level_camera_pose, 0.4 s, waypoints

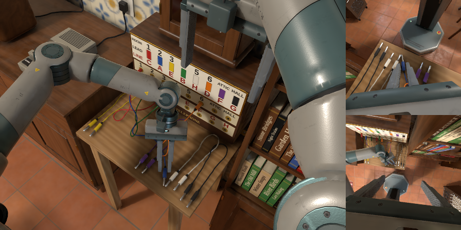R 93 367 374, 0 100 0, 80 0 -60, 128. L -1 880 460, -2 89 -45, -100 0 4, 20. Base. Camera 917, 2 79 61, 100 -3 0
R523592343500600500580500440128 L500720365498589455400500504020 B500500500

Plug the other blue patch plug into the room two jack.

L500725365498589455400500504020
